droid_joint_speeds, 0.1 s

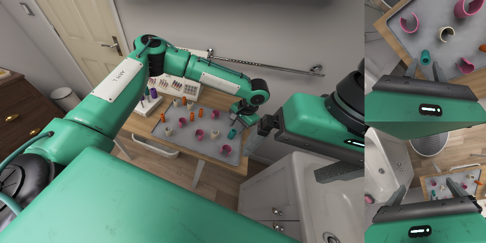R joints 118 34 -69 136 -47 96 -71, 269 -106 347, 0 1 -100, 0 100 1, 110. L joints 99 7 -105 91 98 -76 42, 539 -76 91, 1 0 -100, 64 77 0, 41. Torso joints 613. Camera 126 28 559, 58 24 -77, 38 -92 0

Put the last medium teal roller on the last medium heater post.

[0.00, 0.00, 0.00, 0.01, 0.00, 0.00, 0.00, 0.00, -0.15, -0.03, -0.08, -0.05, -0.14, 0.09, 0.02, 0.63, 0.001]
